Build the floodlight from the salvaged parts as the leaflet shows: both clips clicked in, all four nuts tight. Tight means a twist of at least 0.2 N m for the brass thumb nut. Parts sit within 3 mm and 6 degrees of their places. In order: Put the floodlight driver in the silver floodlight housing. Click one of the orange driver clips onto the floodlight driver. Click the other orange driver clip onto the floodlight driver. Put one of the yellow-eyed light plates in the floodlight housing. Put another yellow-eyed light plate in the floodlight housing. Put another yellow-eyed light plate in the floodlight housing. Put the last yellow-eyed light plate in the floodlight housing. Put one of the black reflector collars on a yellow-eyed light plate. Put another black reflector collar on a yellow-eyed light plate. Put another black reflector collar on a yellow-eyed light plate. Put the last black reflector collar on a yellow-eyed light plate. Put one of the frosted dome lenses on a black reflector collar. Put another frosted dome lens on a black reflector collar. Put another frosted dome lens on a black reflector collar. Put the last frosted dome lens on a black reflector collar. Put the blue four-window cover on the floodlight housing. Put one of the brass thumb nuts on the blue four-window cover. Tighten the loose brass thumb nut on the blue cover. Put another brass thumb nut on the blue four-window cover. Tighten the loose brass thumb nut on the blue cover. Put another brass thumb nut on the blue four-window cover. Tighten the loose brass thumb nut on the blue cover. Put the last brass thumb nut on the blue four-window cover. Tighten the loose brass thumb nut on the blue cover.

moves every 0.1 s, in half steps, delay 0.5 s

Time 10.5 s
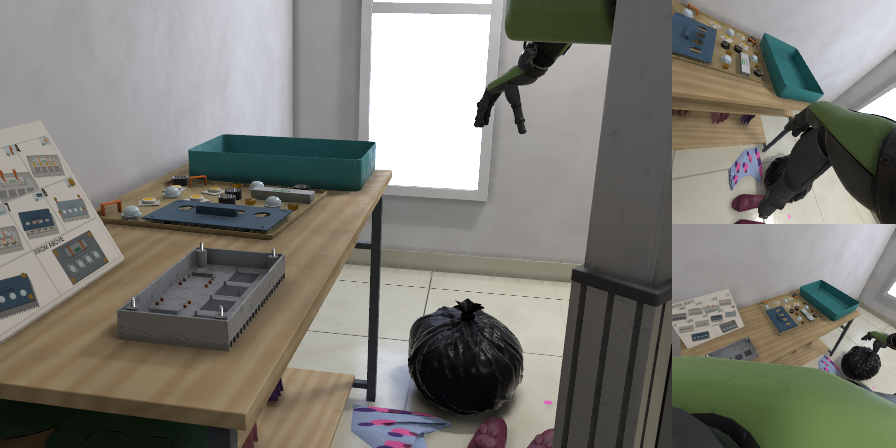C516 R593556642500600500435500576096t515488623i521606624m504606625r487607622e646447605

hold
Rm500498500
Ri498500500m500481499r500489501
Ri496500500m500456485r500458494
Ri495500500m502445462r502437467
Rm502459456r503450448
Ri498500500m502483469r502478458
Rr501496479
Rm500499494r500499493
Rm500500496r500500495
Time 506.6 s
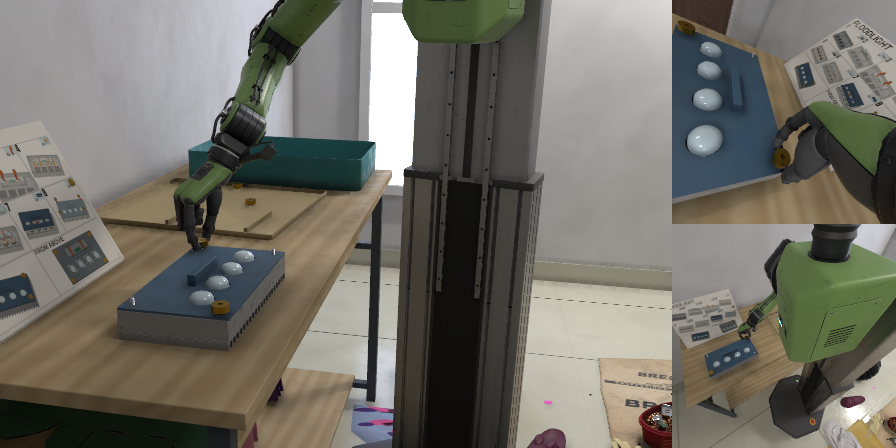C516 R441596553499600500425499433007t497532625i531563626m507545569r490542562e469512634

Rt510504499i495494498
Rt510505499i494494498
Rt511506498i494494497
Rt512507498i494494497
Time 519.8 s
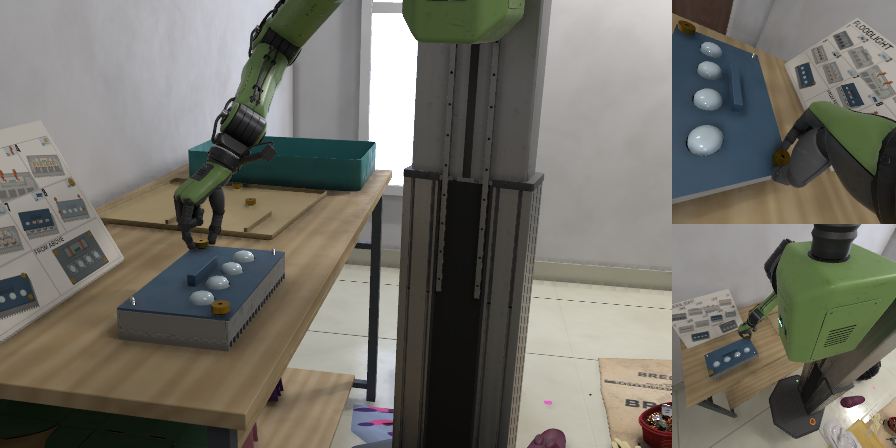C516 R441597553499600500425499433017t513526625i516571626m507545569r490542562e469513634

Rt508510500i494490498
Rt510506500
hold
Rt509505500i495494498
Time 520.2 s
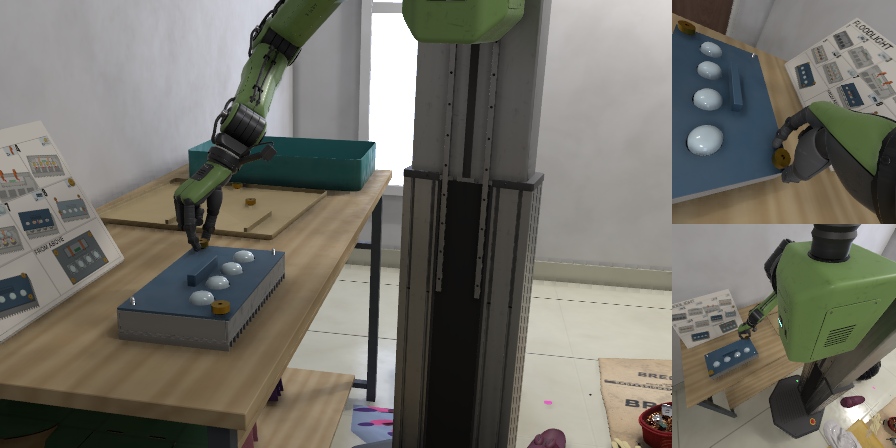C516 R441597553499600500425499433006t497533624i531563626m507545569r490542562e469513634

Rt509505499i494494497
Rt511505498i494494497
Rt512506498i494494497
Rt512507498i494493498
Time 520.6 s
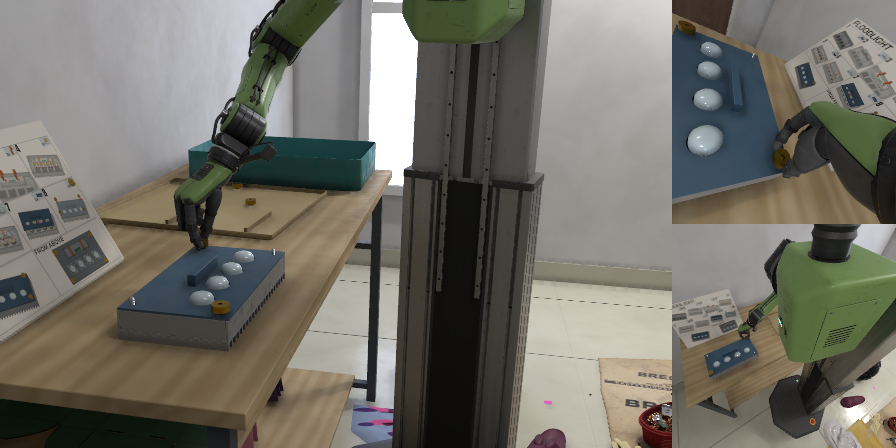C516 R441597553499600500425499433002t501536625i528560626m507545569r490542562e469513634

Rt511509498i494492498
Rt509510497
Rt504500500i497500500
Rt502497500i499503500
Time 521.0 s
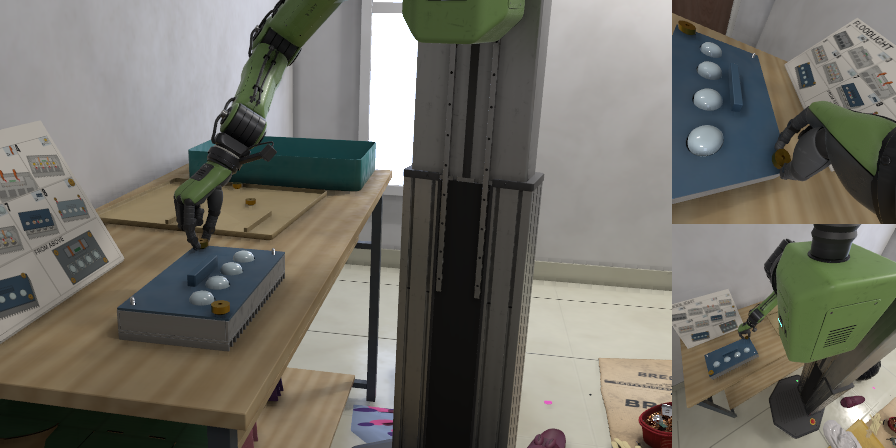C516 R441597553499600500425499433008t505532624i523564626m507545569r490542562e469513634

Rt500495500i499504500
Rt498497499i502503499
Rt492500499i508500499
Rt487504500i513496500
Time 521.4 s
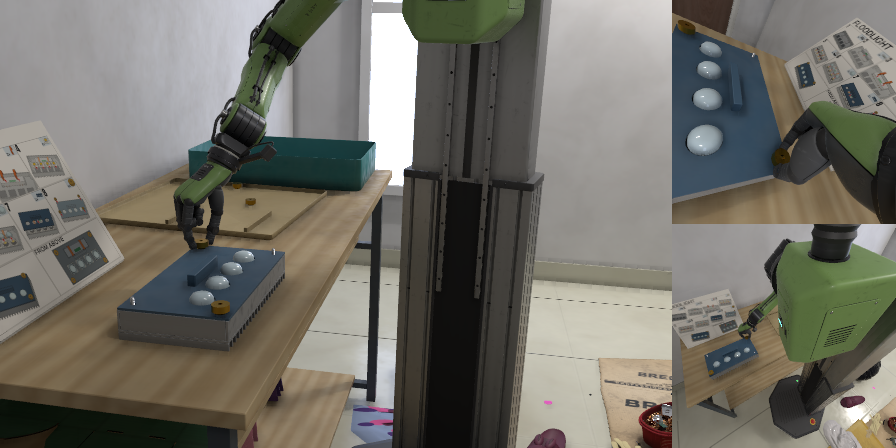C516 R441597553499600500425499433011t513530625i516567626m507545569r490542562e469513634

R500502500t486508500i514493500
Rt492508500i508492500
R500500500t500510499i501492499
Rt507511499i495490498
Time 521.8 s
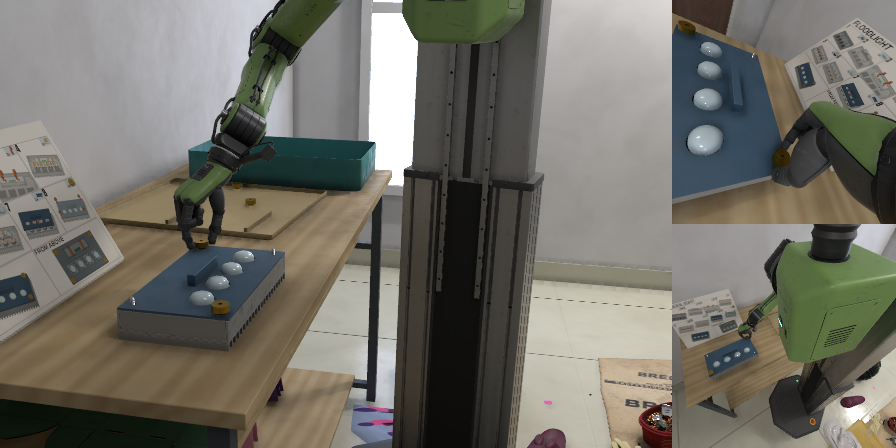C516 R441597553499600500425499433016t511526624i518570625m507545569r490542562e469513634

Rt508510500i494490498
Rt509505500i495493498
Ri495494498
Rt510505499i495494497
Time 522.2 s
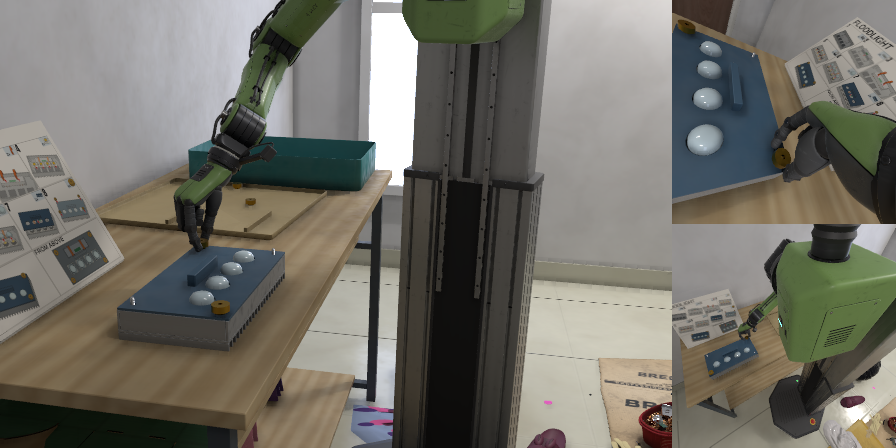C516 R441597553499600500425499433003t498535625i531561625m507545569r490542562e469513634

Rt510505499i494494498
Rt511506498i494494497
Rt511507498i493493497
Rt511508497i494493497
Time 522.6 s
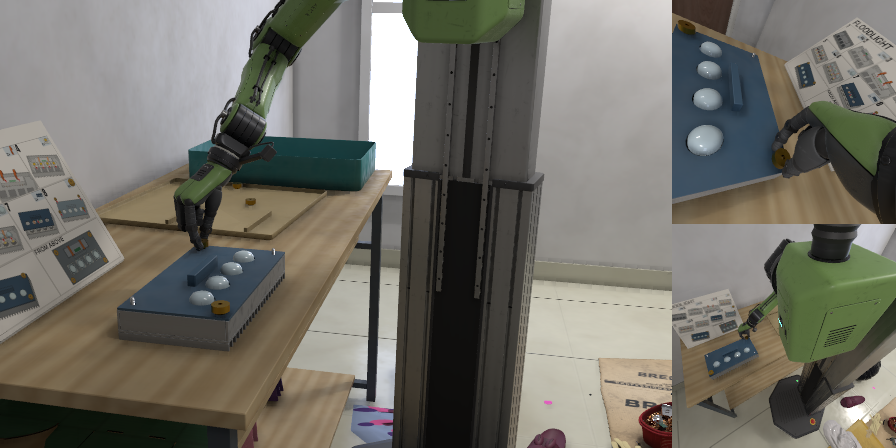C516 R441597553499600500425499433002t501535625i528561626m507545569r490542562e469513634

Rt510509497i495491497
Rt508510497
Rt502499500i498501500
Rt501496500i499504500
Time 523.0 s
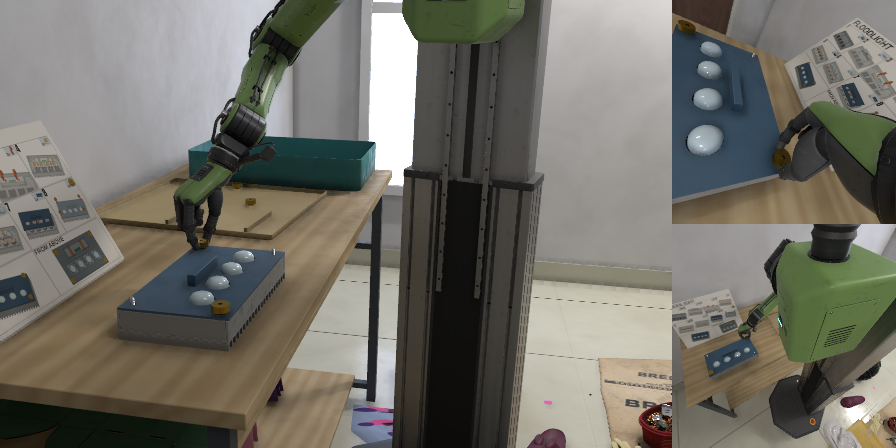C516 R441597553499600500425499433008t506531625i521565626m507545569r490542562e469513634

Rt500496500i501504500
Rt495498500i506502500
Rt488502500i511498500
Rt485506500i514494500
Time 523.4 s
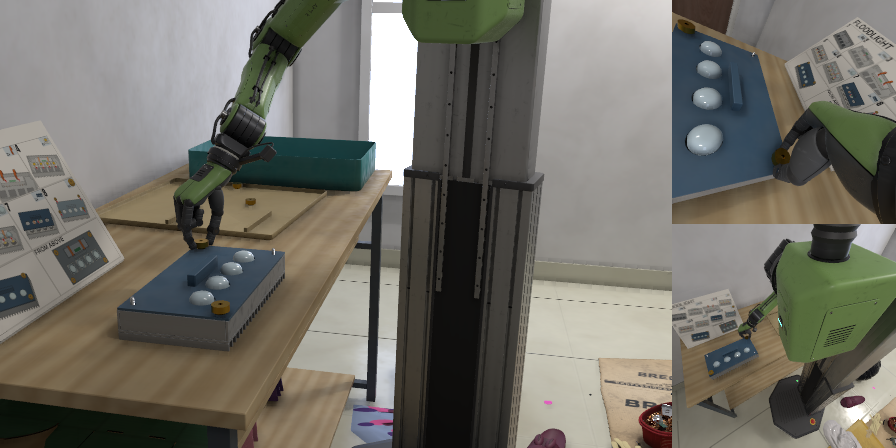C516 R441597553499600500425499433011t513529625i515567626m507545569r490542562e469513634

Rt489509500i510492500
Rt497509499i504492499
Rt505510499i497491498
Rt508510500i494490498
